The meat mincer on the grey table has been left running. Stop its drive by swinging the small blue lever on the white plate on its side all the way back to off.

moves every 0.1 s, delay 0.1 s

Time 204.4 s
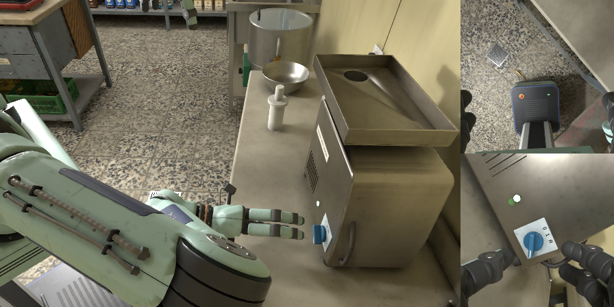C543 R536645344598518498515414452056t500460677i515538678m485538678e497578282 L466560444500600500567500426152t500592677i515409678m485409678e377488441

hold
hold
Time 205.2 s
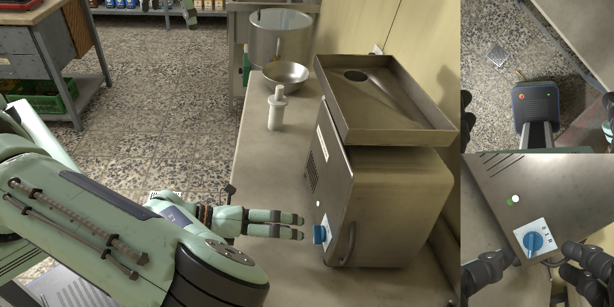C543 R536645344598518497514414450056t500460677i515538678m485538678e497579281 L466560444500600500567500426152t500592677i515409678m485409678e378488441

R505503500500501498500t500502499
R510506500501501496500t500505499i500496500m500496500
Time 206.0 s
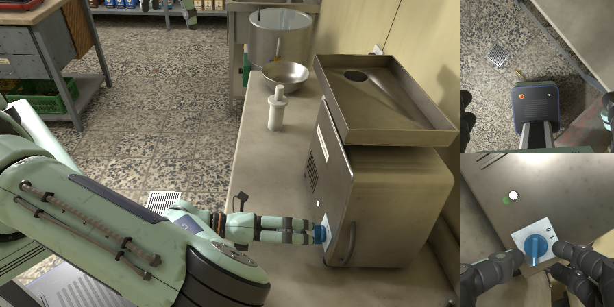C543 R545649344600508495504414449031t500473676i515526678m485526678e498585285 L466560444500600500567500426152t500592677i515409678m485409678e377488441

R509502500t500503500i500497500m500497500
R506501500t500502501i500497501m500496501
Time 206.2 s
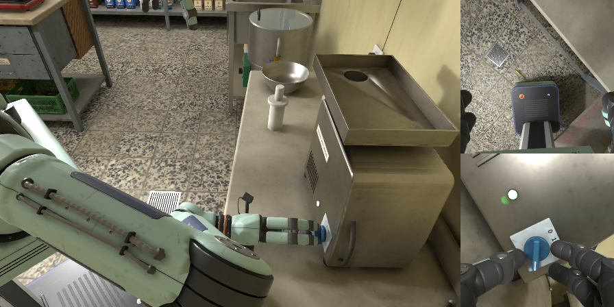C543 R547650344600507495504414449029t500474676i515525677m485525677e499584286 L466560444500600500567500426152t500592677i515409678m485409678e377488441

R503500500t500503499i500499500m500497499
Rt500511497i500492498m500492498
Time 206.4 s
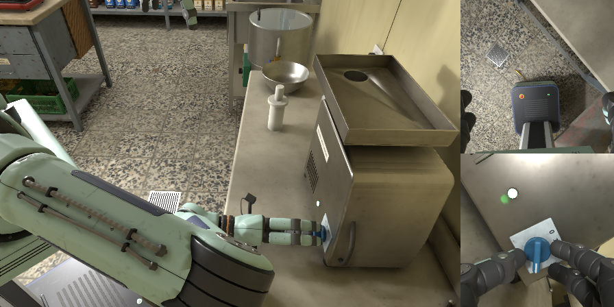C543 R549650344600507495503414449026t500476676i515524678m485524678e499583287 L466560444500600500567500426152t500592677i515409678m485409678e377488441

Rt500501500i500499500m500499500
Rt500504499i500496499m500496499
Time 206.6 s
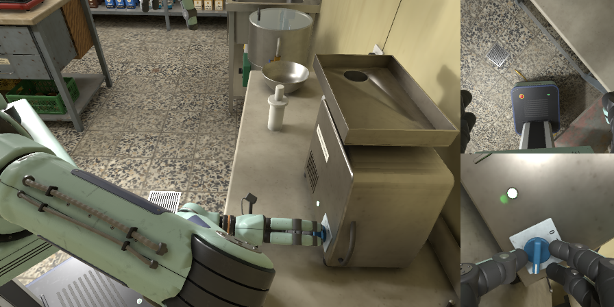C543 R550651344600507495503414449020t500479676i515522677m485521677e500583287 L466560444500600500567500426152t500592677i515409678m485409678e377488441

Rt500495502i500502501m500502501
hold
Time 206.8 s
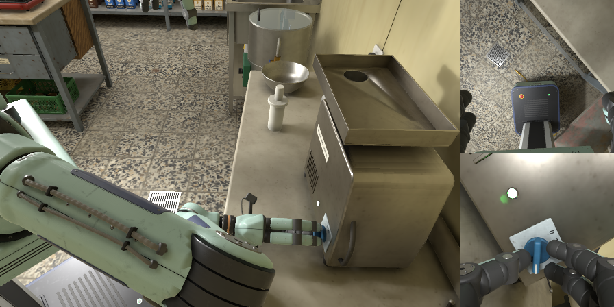C543 R549650344600507495503414449017t500481675i515520677m485520677e500583287 L466560444500600500567500426152t500592677i515409678m485409678e378488441

hold
hold
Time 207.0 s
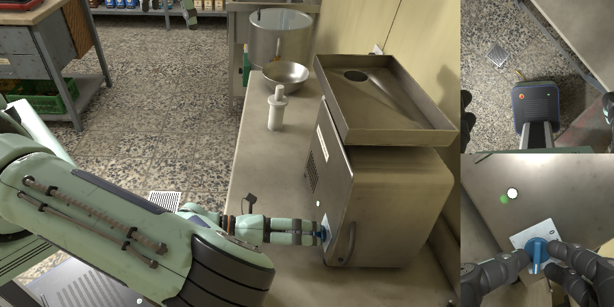C543 R549650344600507495503414449019t500479676i515521678m485520678e500583287 L466560444500600500567500426152t500592677i515409678m485409678e378488441

hold
hold
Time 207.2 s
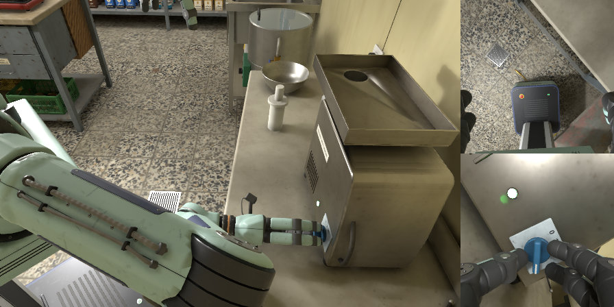C543 R549650344600507495503414449021t500478677i515521678m485521678e500583287 L466560444500600500567500426152t500592677i515409678m485409678e378488441

Rt500501500
Rt500504500i500497500m500497500
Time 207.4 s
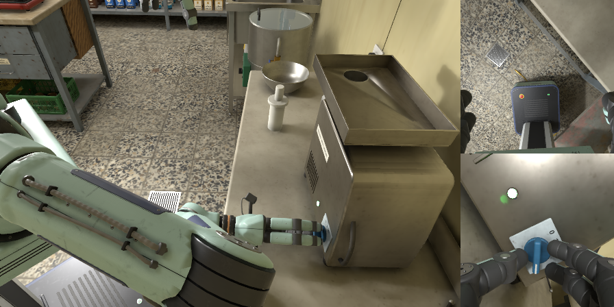C543 R549650344600507495503414449021t500477677i515521678m485521678e500583287 L466560444500600500567500426152t500592677i515409678m485409678e378488441

Rt500505500i500496500m500496500
Rt500505500i500496500m500495500
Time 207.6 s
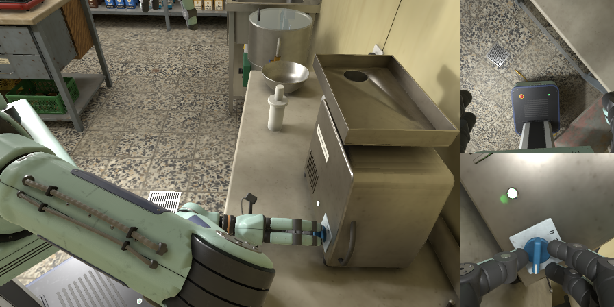C543 R549650344600507495503414449020t500479677i515521678m485521678e500583287 L466560444500600500567500426152t500592677i515409678m485409678e378488441

Rt500505500i500496500m500495500
Rt500505500i500496500m500495500
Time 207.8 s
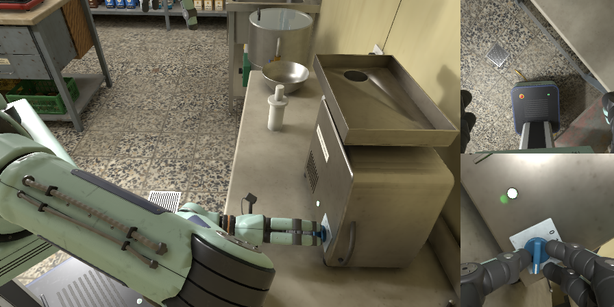C543 R549650344600507495503414449013t500482677i515518678m485517678e500583287 L466560444500600500567500426152t500592677i515409678m485409678e378488441

Rt500502500i500496500m500495500
Rt500500499i500495500m500495500
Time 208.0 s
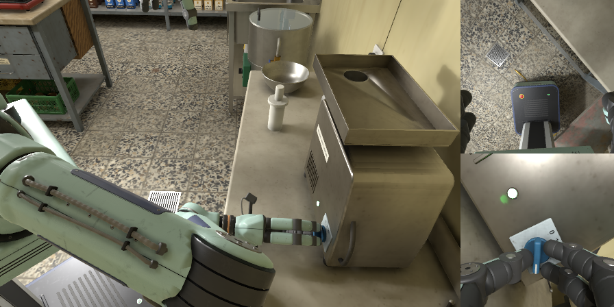C543 R549651344600507495504414449009t500484677i515516678m485515678e500583287 L466560444500600500567500426152t500592677i515409678m485409678e377488441

Ri500495500m500501500
Ri500499500m500501499
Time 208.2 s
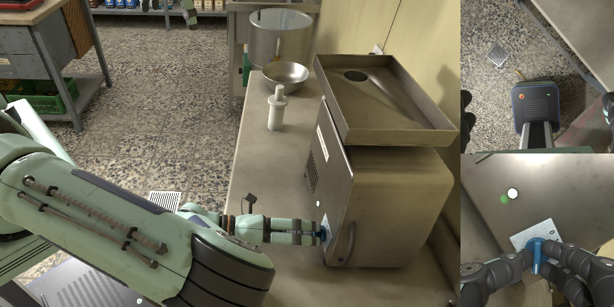C543 R549651344600507495504414449007t500484677i515514678m485514678e500583287 L466560444500600500567500426152t500592677i515409678m485409678e377488441

Rt500510496i500495497m500493497
Rt500518493i500489495m500486495
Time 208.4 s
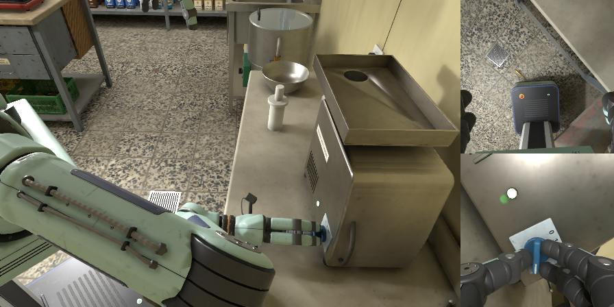C543 R549650344600507495503414449008t500483677i515513678m485514678e500583287 L466560444500600500567500426152t500592677i515409678m485409678e378488441

R500500500t500523490i500484493m500482493
R500499500493499500500
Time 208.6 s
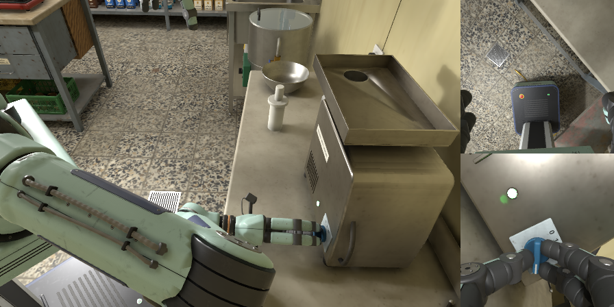C543 R550650344600507495503414449004t500485676i515512677m485512677e500583287 L466560444500600500567500426152t500592677i515409678m485409678e378488441

R500499500482499501500
R500498500468498501500
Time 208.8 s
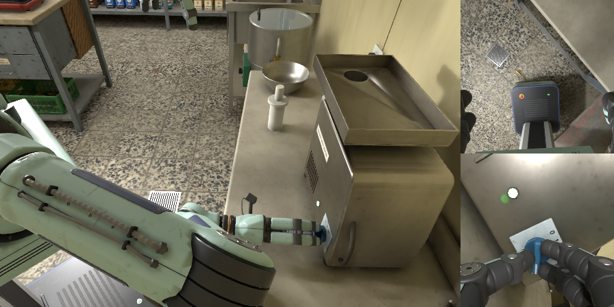C543 R550651344600507495504412452003t500486676i515512677m485511677e500583288 L466560444500600500567500426152t500592677i515409678m485409678e377488441

R500498500456497502500i500484493m500485493
R500498500450496503500e514470536
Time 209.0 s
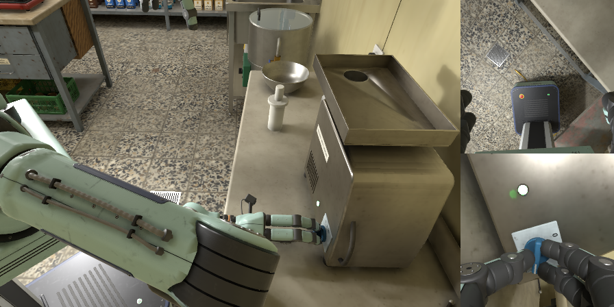C543 R550650344600507495505404471003t500486676i515512678m485511677e502580291 L466560444500600500567500426152t500592677i515409678m485409678e377488441

R500497501448496504500
R500497501448495504500
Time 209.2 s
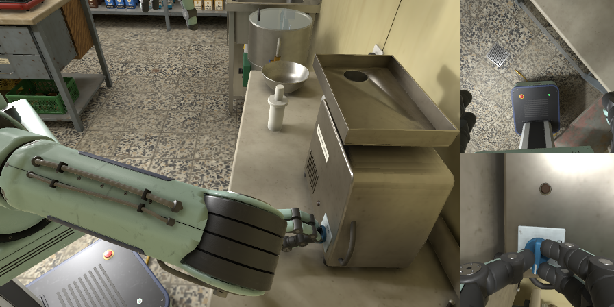C543 R550650344600508496508401507003t500486676i515512678m485511677e505574298 L466560444500600500567500426152t500592677i515409678m485409678e378488441

R500497501448495504500
R500497501448495504500
